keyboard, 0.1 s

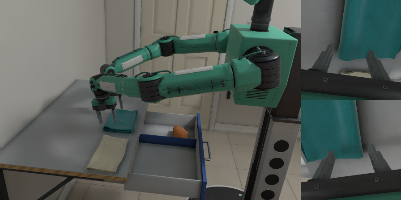R -168 671 1386, 17 98 -2, -98 17 11, 64. L -185 671 1222, 18 98 -2, 98 -18 -11, 64. Base. Camera 1523, 2 41 91, 100 -4 0

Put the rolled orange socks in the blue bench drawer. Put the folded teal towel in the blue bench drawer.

R> f10 s1 L> d1 f10
